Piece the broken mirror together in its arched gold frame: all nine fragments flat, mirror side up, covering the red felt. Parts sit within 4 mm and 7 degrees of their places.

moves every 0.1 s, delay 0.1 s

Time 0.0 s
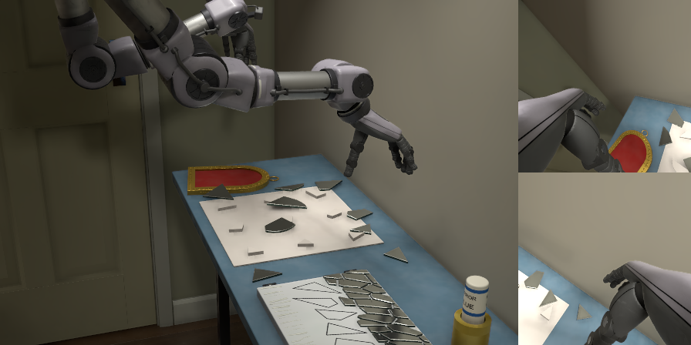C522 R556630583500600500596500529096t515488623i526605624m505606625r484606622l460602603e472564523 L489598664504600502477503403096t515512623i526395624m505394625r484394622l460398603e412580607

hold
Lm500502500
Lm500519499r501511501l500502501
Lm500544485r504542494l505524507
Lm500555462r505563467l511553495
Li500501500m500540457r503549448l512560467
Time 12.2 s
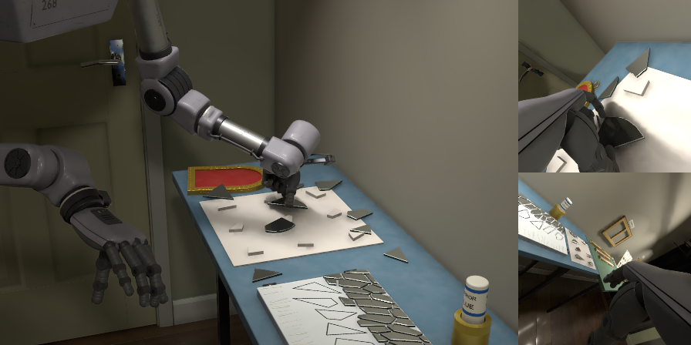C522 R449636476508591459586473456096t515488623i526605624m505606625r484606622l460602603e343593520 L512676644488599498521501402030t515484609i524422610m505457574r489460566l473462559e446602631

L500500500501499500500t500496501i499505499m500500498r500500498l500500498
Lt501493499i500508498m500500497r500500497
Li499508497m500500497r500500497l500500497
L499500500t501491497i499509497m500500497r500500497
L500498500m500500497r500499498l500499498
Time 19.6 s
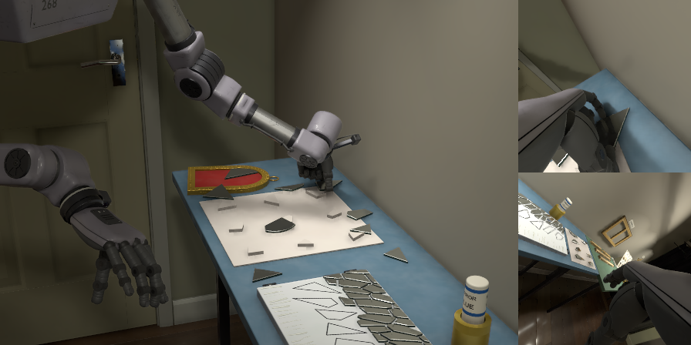C522 R449636476508591459586473456096t515488623i526605624m505606625r484606622l460602603e343593520 L539678671515599503527499404029t516484609i524424610m505457574r489459566l473462559e465595639

Lt501497500i500504499m500500499r500500499l500500499
Lt501496500i500505499m500500498r500500498l500500498
Lt501494499i500506499m500500497
L499500500t501493498i500507498m500500497r500500498l500500498
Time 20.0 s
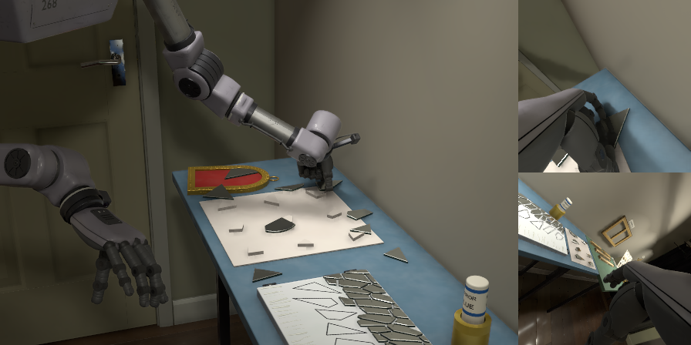C522 R449636476508591459586473456096t515488623i526605624m505606625r484606622l460602603e343593520 L539678671515599502527498404028t515484609i523425610m505456573r489459564l473462558e464595639

L499497500r500500498l500499498
L497492500t501492498i500508498m500500498r500500498
L492484501500500501500t501491498m500500498r500500498l500499499
L484478501500500502500t501490498i499509497l500500499
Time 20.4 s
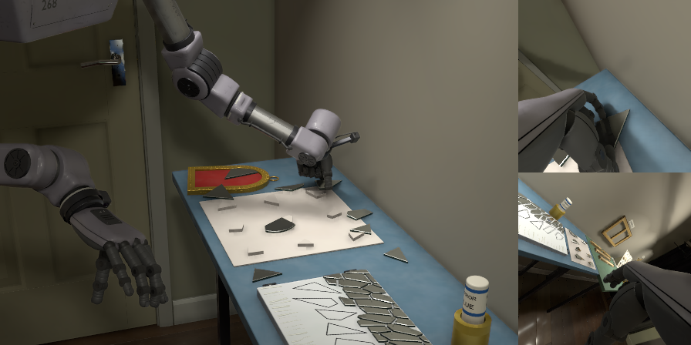C522 R449636476508591459586473456096t515488623i526605624m505606625r484606622l460602603e343593520 L538677671515599502527498404028t515484609i523425610m505456570r489459562l473462556e463595641

L469479501499501503500
L456483501499501504500t501489498i499511496m500500499r500499499l500500499
L447489502500501504500
L445494501500501504500t502488497i499512495m500500498r500499498l500500499
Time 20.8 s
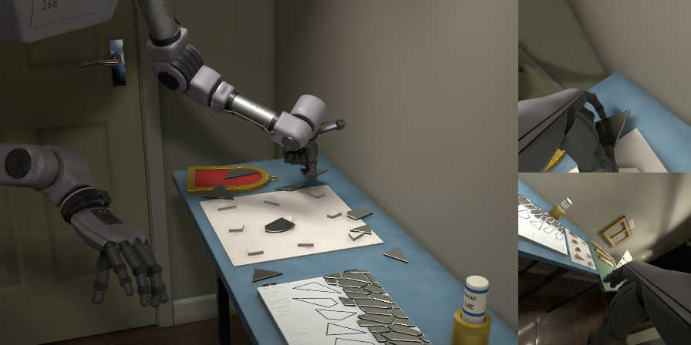C522 R449636476508591459586473456096t515488623i526605624m505606625r484606622l460602603e343593520 L526668671512599502526498404028t515484609i523425610m505456568r489459561l473461555e449594653

L443496501499502503500
L444498502499502502500t502486497i499514495m500499498l500499499
L443498502
L443499501500501500500t503485496i499515494r500500499l500499499
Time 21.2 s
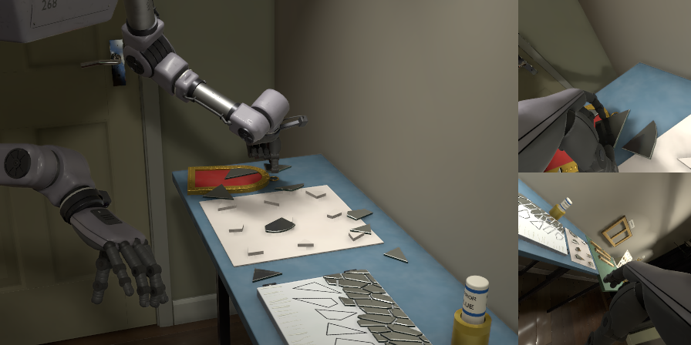C522 R449636476508591459586473456096t515488623i526605624m505606625r484606622l460602603e343593520 L499666672508600501524499403028t514484609i523425610m505456566r488458559l473461554e426585666

L442500501500502499500
L443501501500502498500t503483496i499516494m500500499l500500499
L445505501500501497500
L449510501500501496500t503482495i499518493m500500498r500499499l500500499
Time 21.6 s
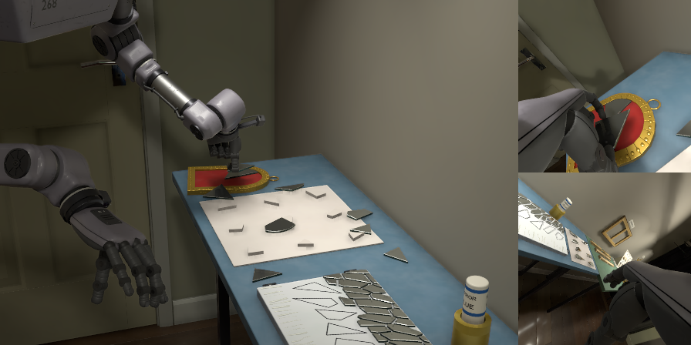C522 R449636476508591459586473456096t515488623i526605624m505606625r484606622l460602603e343593520 L475666672510599501522499402029t515483609i523425610m505455565r488458558l472460553e406577669

L459515501500501496500
L474518501
L489515500
L498510500
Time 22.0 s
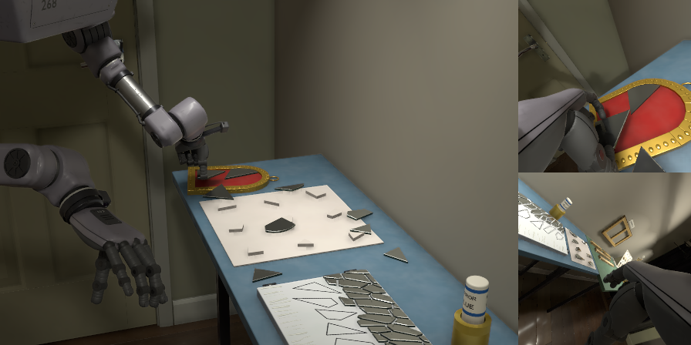C522 R449636476508591459586473456096t515488623i526605624m505606625r484606622l460602603e343593520 L460672673515599501521498402028t514483609i523425610m505455563r488457557l472460552e396575664

L501505500
hold
Lt504481494m500500499r500500499l500499499
hold
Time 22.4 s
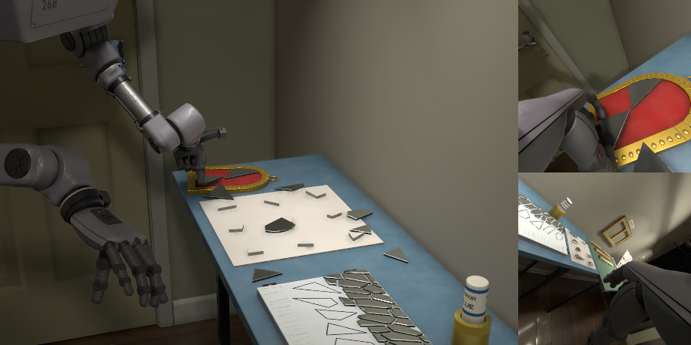C522 R449636476508591459586473456096t515488623i526605624m505606625r484606622l460602603e343593520 L460674673514599501521498402028t514483609i523425610m505455563r488457557l472460552e396576663

L500500500500500499500
L500502501500500496500
L499503501501500493500
L499504501
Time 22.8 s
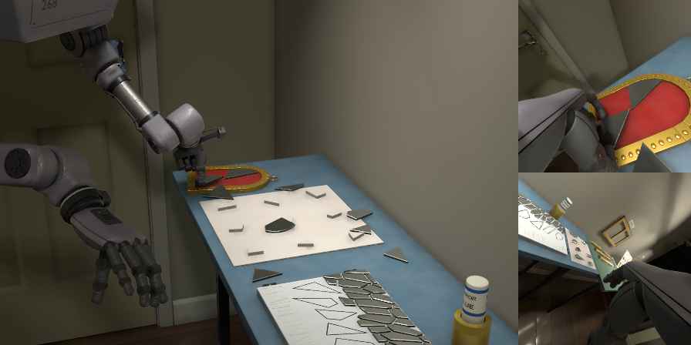C522 R449636476508591459586473456096t515488623i526605624m505606625r484606622l460602603e343593520 L460674673517599501520498402028t515483609i523424610m505455562r488457556l472459551e396576663

L500504500500500498500
L502503500
L500503500
hold
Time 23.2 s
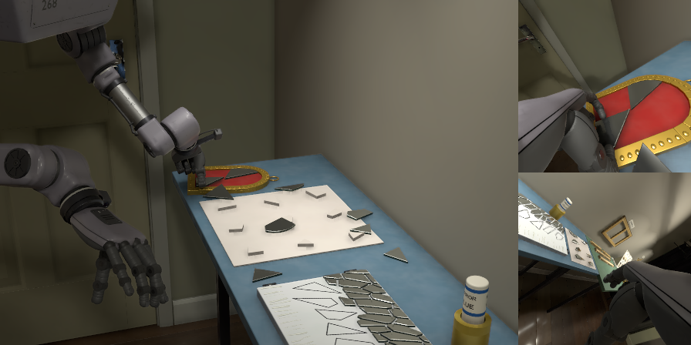C522 R449636476508591459586473456096t515488623i526605624m505606625r484606622l460602603e343593520 L461676673521598502520497402028t515483609i523424610m505455562r488457556l472459551e395577661

L500501500
hold
hold
hold
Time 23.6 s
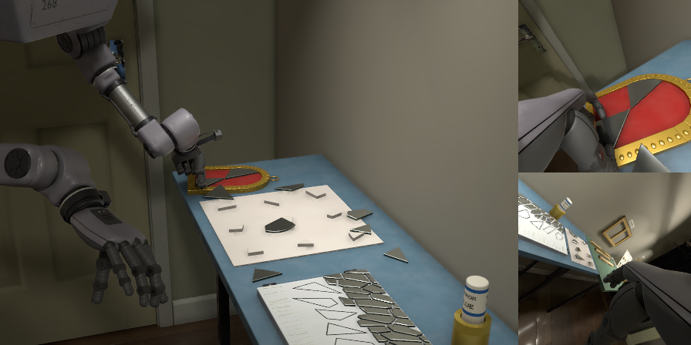C522 R449636476508591459586473456096t515488623i526605624m505606625r484606622l460602603e343593520 L460676673521598502520497402028t515483609i524424611m505455562r488457556l472459551e395577661

Lt501491498i499510497
L500499500t499500500i500501500
L500499500500500501500t500501500i500499500
L500499500
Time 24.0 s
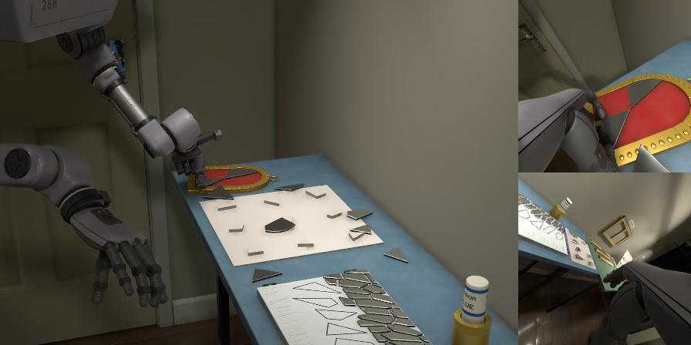C522 R449636476508591459586473456096t515488623i526605624m505606625r484606622l460602603e343593520 L460676673521598502520497402029t515483609i523425611m505455562r488457556l472459551e395577661

L500498500t500501500i500498500
L500497500t500503500i500497500m500501505r500502504l500502503
L499493500t500502500i500499500m500502507r500503506l501503505
L501488498500502500500m500501509r500502507l501502506
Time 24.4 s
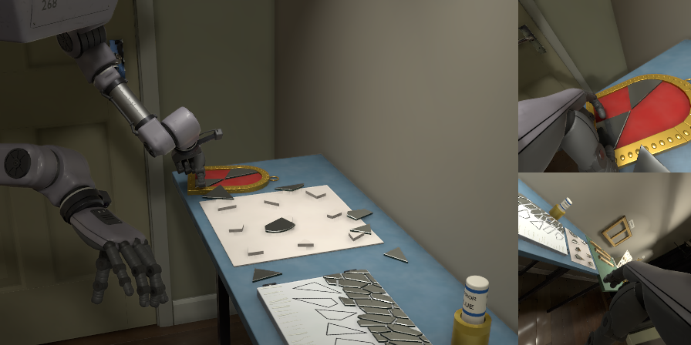C522 R449636476508591459586473456096t515488623i526605624m505606625r484606622l460602603e343593520 L460675673520598502520497402031t515485609i524422611m505456565r488459558l472461553e395576662

L511483490501505501500m500500506r500501505l500501505
L524481481502509502500t501499500m500499504r500500504
L536484471502513504500l500500502
L541490466502515504500
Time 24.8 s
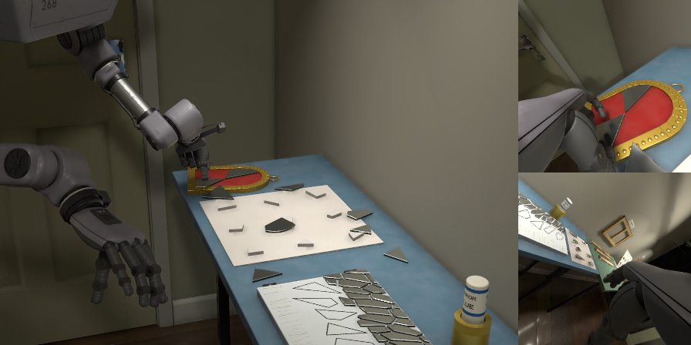C522 R449636476508591459586473456096t515488623i526605624m505606625r484606622l460602603e343593520 L467668668518598502511500401031t515485609i524422611m505457573r489460565l473462559e396578661

L543494464502516504500m500500501
L543497464502517504500
L544498465502517504500
L545499464502517503500
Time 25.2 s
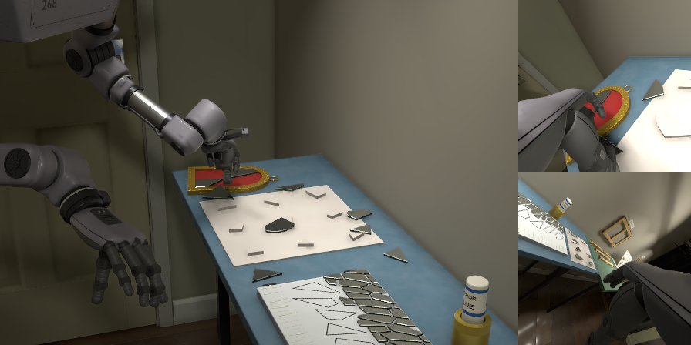C522 R449636476508591459586473456096t515488623i526605624m505606625r484606622l460602603e343593520 L485666652512599501486503401031t516485609i524422611m505456574r489460566l473462559e405590649

L543500465502517503500
L545501463501518503500
L544501464501517503500
L544501464501517502500
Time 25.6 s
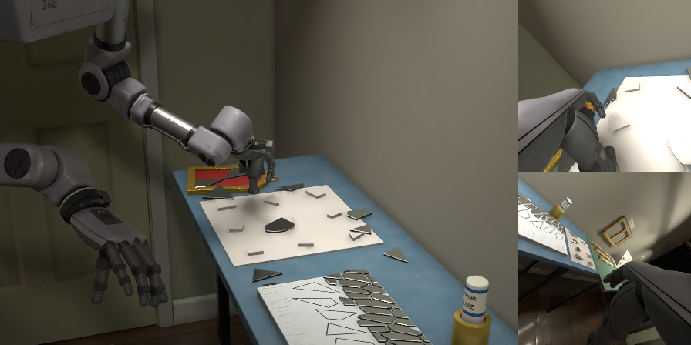C522 R449636476508591459586473456096t515488623i526605624m505606625r484606622l460602603e343593520 L501666639508600501465504406031t516485609i524422611m505456574r489460566l473462559e413597639

L543501465501517502500
L544501463500517502500
L544500464500517502500
L543501465500517501500
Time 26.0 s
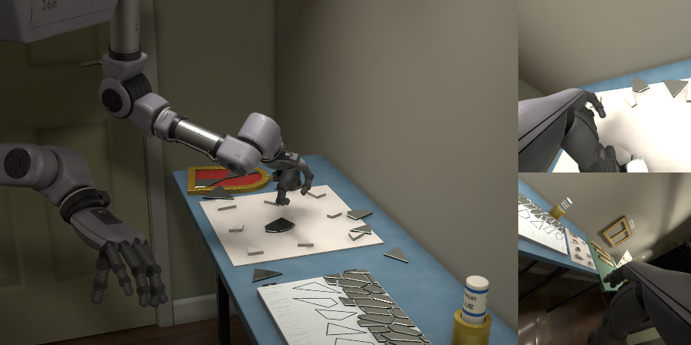C522 R449636476508591459586473456096t515488623i526605624m505606625r484606622l460602603e343593520 L522666621504600501440503420031t516485609i524422611m505456574r489460566l473462559e430604624

L543502465500517501500
L543502465500517501500
L544502464500517501500
L543503465500517501500
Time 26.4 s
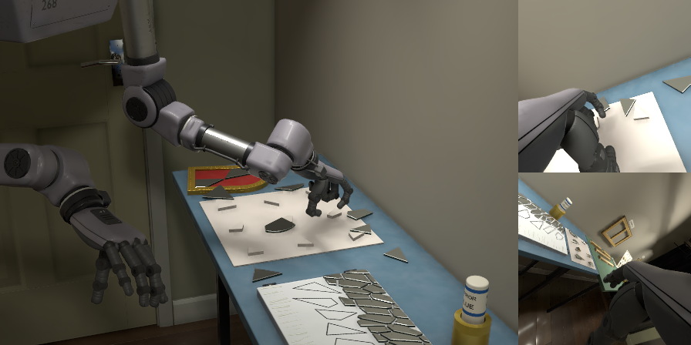C522 R449636476508591459586473456096t515488623i526605624m505606625r484606622l460602603e343593520 L538667608502600501424502435031t516485609i524422611m505456574r489460566l473462559e441604616

L544505464500517500500
L543507464500517500500
L540512466500516500500
L537516470500515500500
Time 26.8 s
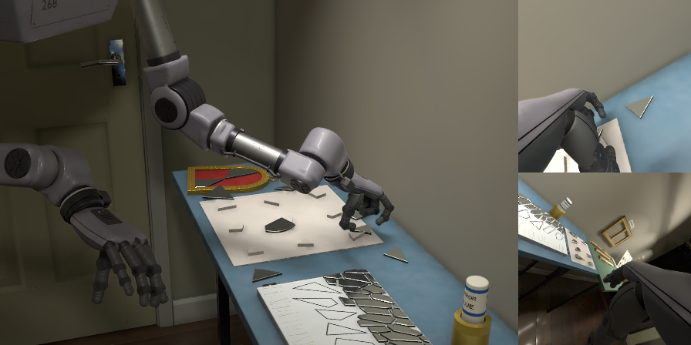C522 R449636476508591459586473456096t515488623i526605624m505606625r484606622l460602603e343593520 L556669593501600501410501456031t516485609i524422611m505456574r489460566l473462559e458601605

L526520479499510499500
L514521489499505499500
L503517497
L500510500
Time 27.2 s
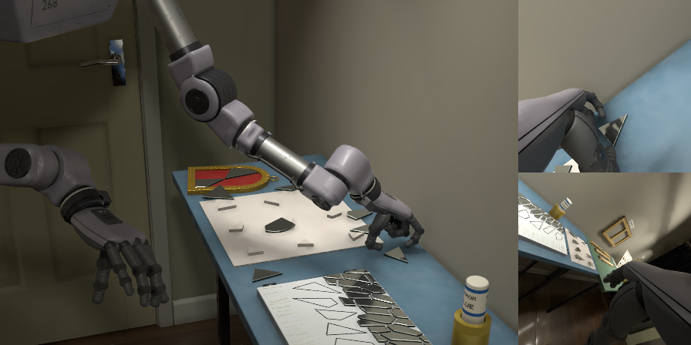C522 R449636476508591459586473456096t515488623i526605624m505606625r484606622l460602603e343593520 L568678583501600501404501471031t516485609i524422611m505456574r489460566l473462559e475594596

L499504501500500500500
hold
hold
hold
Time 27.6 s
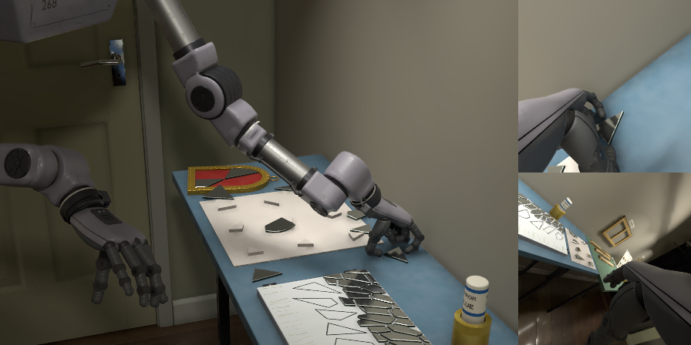C522 R449636476508591459586473456096t515488623i526605624m505606625r484606622l460602603e343593520 L568679583501600501404501471031t516485609i524422611m505456574r489460566l473462559e475593596

L500501501t500497499i500503499
L500501501500501500500t500496499i500505499
Lt500496499
L500500500499500500500t500495500i500505500
Lt500495500i500505500
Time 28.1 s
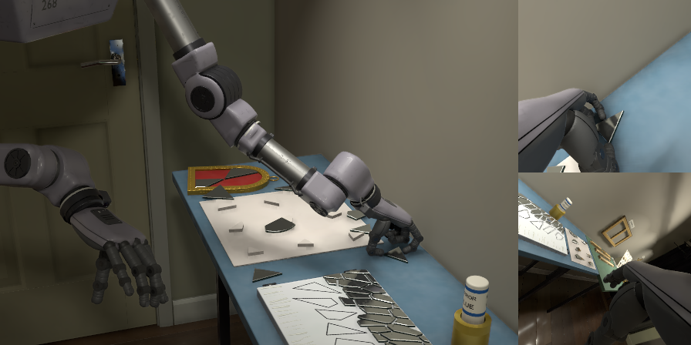C522 R449636476508591459586473456096t515488623i526605624m505606625r484606622l460602603e343593520 L568680583501600500404501472023t516480608i523428610m505456574r489460566l473462559e475593597

Li500505500
Lt500498499i500503498
Lt500497499i500504498m500500498r500500498l500500499
Lt501496499i500505498m500500497l500500498
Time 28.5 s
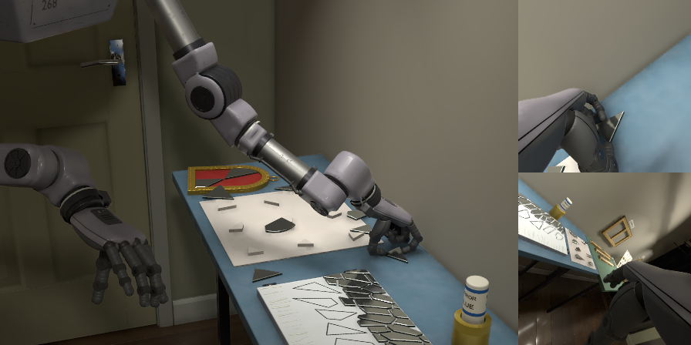C522 R449636476508591459586473456096t515488623i526605624m505606625r484606622l460602603e343593520 L568679583501600500404501472022t515479608i523429609m505456574r489460566l473462559e475593597

L500500500r500499498
L500497500m500500498r500499498l500500498
L499493501
L497486504500502500500t500494498i499506498m500500499
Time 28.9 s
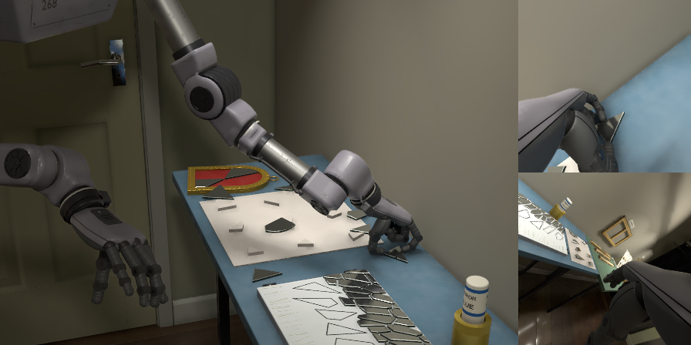C522 R449636476508591459586473456096t515488623i526605624m505606625r484606622l460602603e343593520 L568678583501600500404501472021t516479609i523430609m505456571r489459563l473462557e474594597

L492480510500505500500
L482478522500512500500t500492498i499507498m500500498r500500499l500499499
L472480534501519500500
L467485541501523500500t501491498i499509497m500500498r500500498l500499498
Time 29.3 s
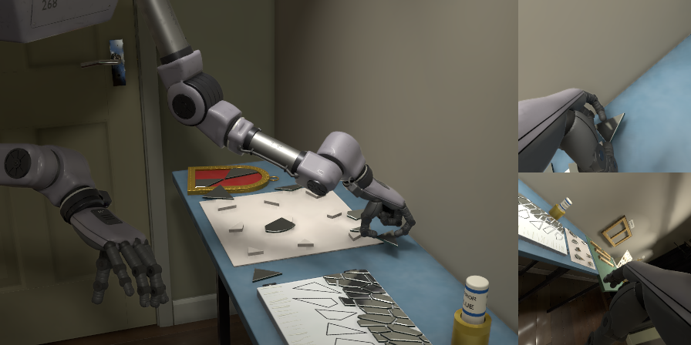C522 R449636476508591459586473456096t515488623i526605624m505606625r484606622l460602603e343593520 L561670592501600500401501488021t515479609i523430610m505456569r489459562l473461556e460601610

L467488541500524500500t502490497
L466491541500525501500t502489497i499510496m500500499r500500498
L465494543500526501500
L466496543500525500500t502488496i499512495m500500499r500499499l500500499
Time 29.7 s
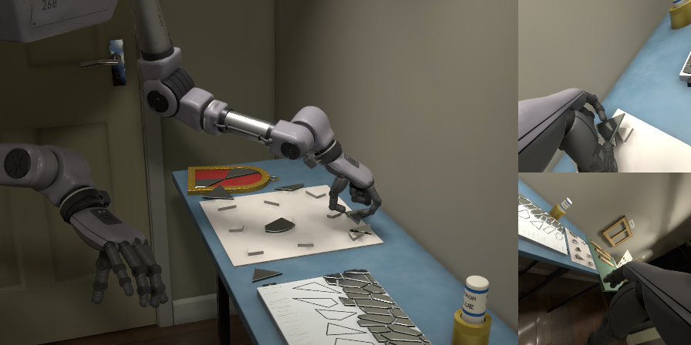C522 R449636476508591459586473456096t515488623i526605624m505606625r484606622l460602603e343593520 L548666607501600501402501519021t515479609i523430610m505456568r488459560l473461554e448602629

L465497544500525500500
L465498542499525501500t502486496i499513495m500499498r500499499
L465498544499526501500
L466498544500525501500t503485495i499514494r500500499l500499499
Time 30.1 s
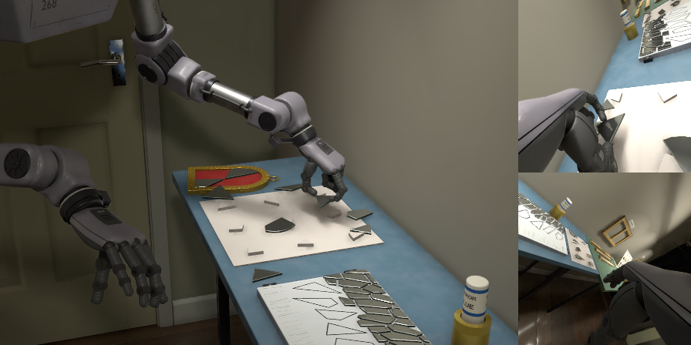C522 R449636476508591459586473456096t515488623i526605624m505606625r484606622l460602603e343593520 L531665628501600500419500558021t515479609i523430610m505456566r488458559l473461553e440587665

L466498543500524501500
L468498541499523501500t503484495i499516493m500500499r500500499
L470499540499522501500
L474499537500520500500t503482494i499517492m500500498r500499499l500500499
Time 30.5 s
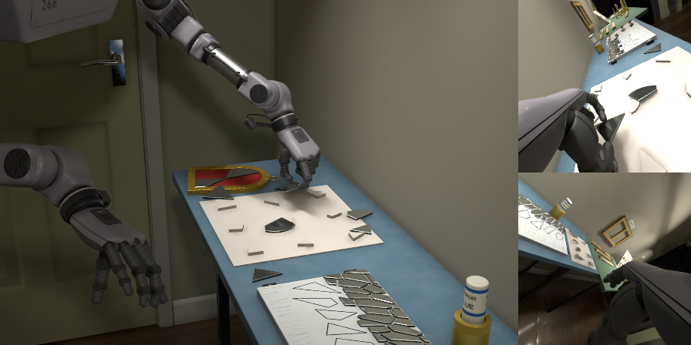C522 R449636476508591459586473456096t515488623i526605624m505606625r484606622l460602603e343593520 L517664645500600500443500582021t515479609i523430610m505455565r488458558l472460553e445565685

L475499535500518500500
L473500537500519501500
L472500539500521501500
L470502542500523501500
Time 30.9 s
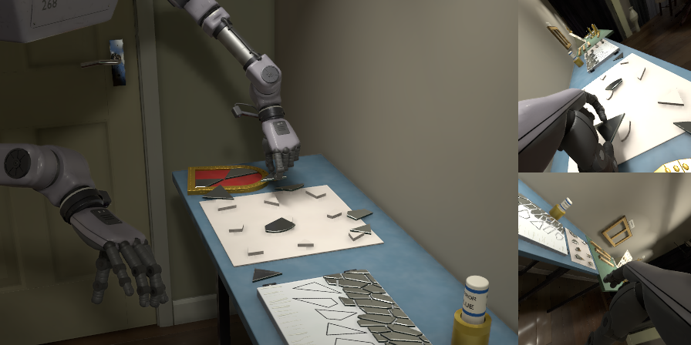C522 R449636476508591459586473456096t515488623i526605624m505606625r484606622l460602603e343593520 L505664659500600500470500595021t515479609i523430610m505455563r488457557l472460552e452551691

L468504544500524501500
L467509543500524500500
L469513541500522500500
L477518531500516501500
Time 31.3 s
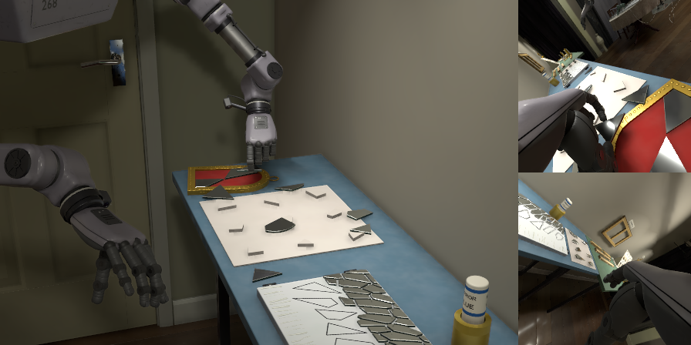C522 R449636476508591459586473456096t515488623i526605624m505606625r484606622l460602603e343593520 L491667676501600499504501600021t515479609i523430610m505455563r488457557l472460552e451553690

L486519521501511501500
L493516511
L498511505
hold
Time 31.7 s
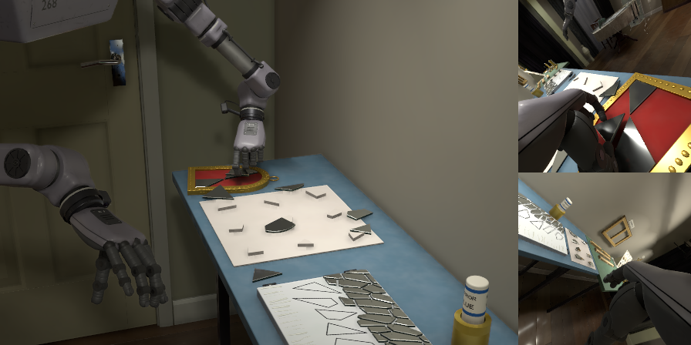C522 R449636476508591459586473456096t515488623i526605624m505606625r484606622l460602603e343593520 L487674681500600499513501599021t515479609i523430610m505455563r488457557l472460552e449562686

hold
hold
hold
hold
L499502500501500504500
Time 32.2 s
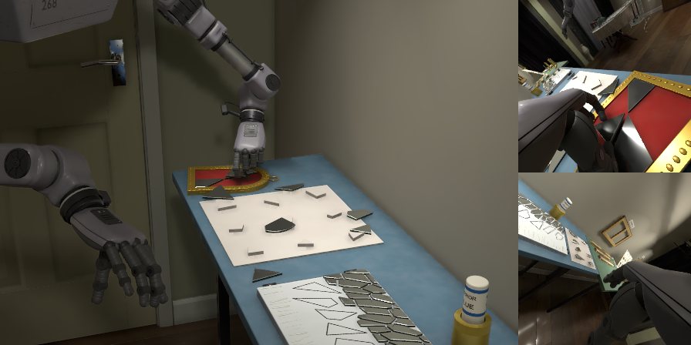C522 R449636476508591459586473456096t515488623i526605624m505606625r484606622l460602603e343593520 L487674682500600499513501599021t515479609i523430610m505455563r488457557l472460552e449563686

L499504499502501508500
L500505498502500506500
L501504499
L499503501
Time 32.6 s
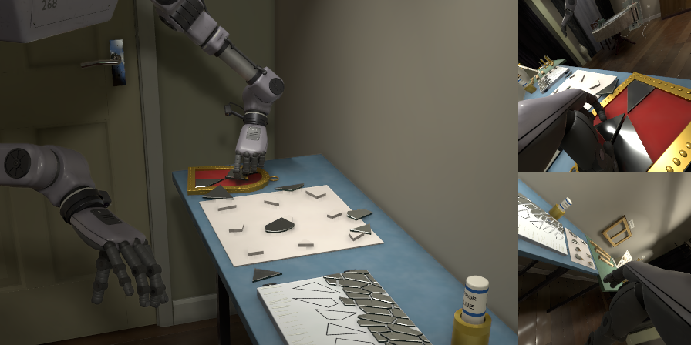C522 R449636476508591459586473456096t515488623i526605624m505606625r484606622l460602603e343593520 L487676681492600502513499599021t515479609i523430610m505455563r488457557l472460552e450566683

L500503500
hold
hold
hold
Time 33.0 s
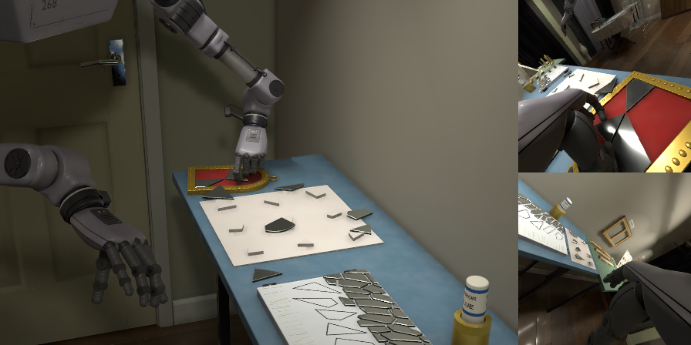C522 R449636476508591459586473456096t515488623i526605624m505606625r484606622l460602603e343593520 L487677681492600502513499599021t515479609i523430610m505455563r488457557l472460552e450567682

Lt501490497i499509496r500500499
Lt500500499i500501500r500500501
Lt500501500i500499500r500500501
L500499500r500500501
L500498500t500502500i500498500
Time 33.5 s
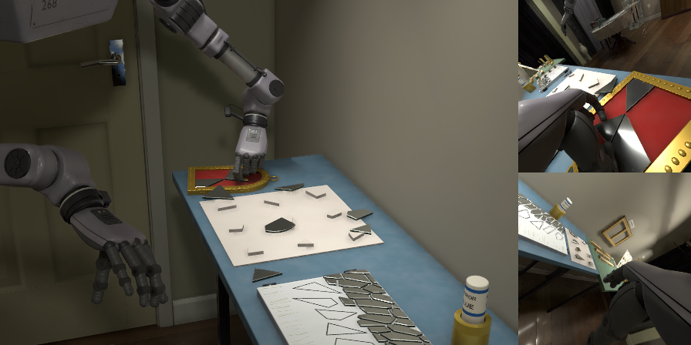C522 R449636476508591459586473456096t515488623i526605624m505606625r484606622l460602603e343593520 L487677681492600502513499599022t515479609i523430610m505455563r488457558l472460552e450567682

L500496500t500504500i500495500m500501504r500502503l500501503
L500493500t500504500i500495500m500501507r500501505l500501504
L499489497500500499500t500502500i500496499m500501507r500501505l500501505
L492487486501498497500m500500506r500501505l500501504
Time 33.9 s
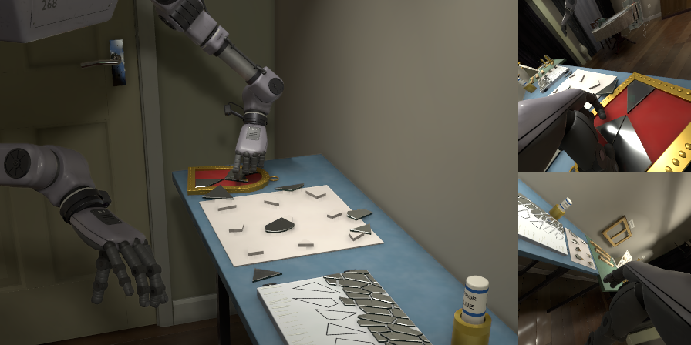C522 R449636476508591459586473456096t515488623i526605624m505606625r484606622l460602603e343593520 L486674681492600502513499599028t515483609i523425610m505457569r488458561l473461555e450563685

L484487474502496495500m500500504l500501503
L476490463506495494500r500501502l500501502
L474494458510495493500
L478496462509495494500m500500501l500500501
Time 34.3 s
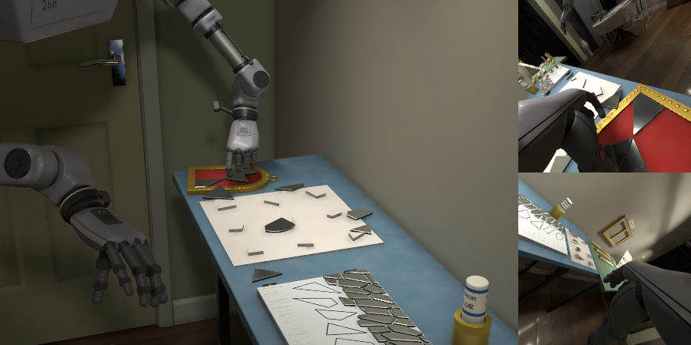C522 R449636476508591459586473456096t515488623i526605624m505606625r484606622l460602603e343593520 L479670670499600509508491599029t515484609i524423610m505457574r489460565l473462559e446547694

L485498471507496495500
L490501480506498497500
L493503485505498497500
L497505491504499498500r500500501
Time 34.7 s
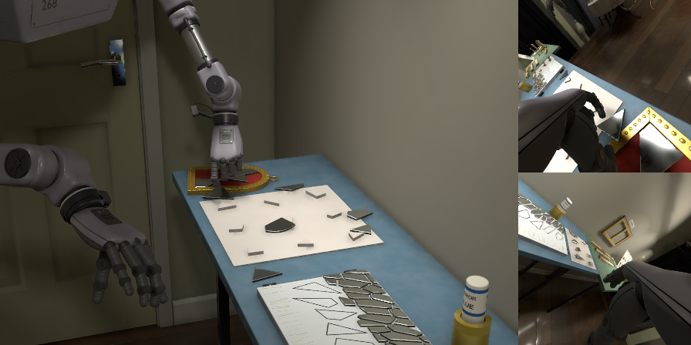C522 R449636476508591459586473456096t515488623i526605624m505606625r484606622l460602603e343593520 L473669659504598520502480598029t515483609i524423610m505457574r489460565l473462559e434549693

L499506496503499499500
L500505499
hold
hold
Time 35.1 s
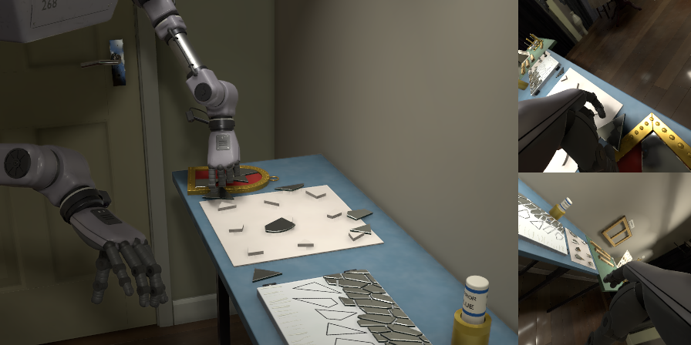C522 R449636476508591459586473456096t515488623i526605624m505606625r484606622l460602603e343593520 L473671658506597523500477597029t515483609i524423610m505457574r489460566l473462559e429553691

L500500501
L500501501t500501500i500499500
L500504502499499500500t500504503i500497503
L500507502499498501500
L501508503499497501500
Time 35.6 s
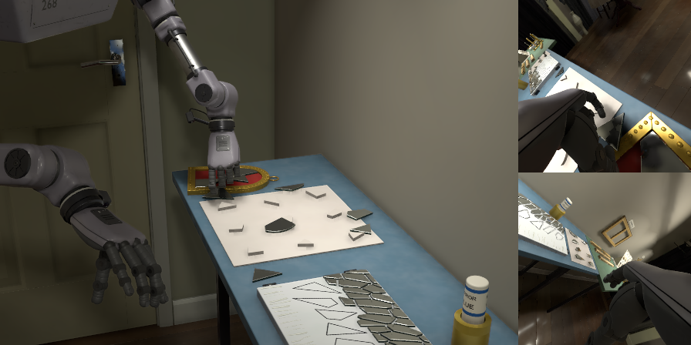C522 R449636476508591459586473456096t515488623i526605624m505606625r484606622l460602603e343593520 L473672658505597523500477597032t515486610i524421611m505457574r489460566l473462559e429555691

L501508503499497501500
L500507502
L500506501
hold
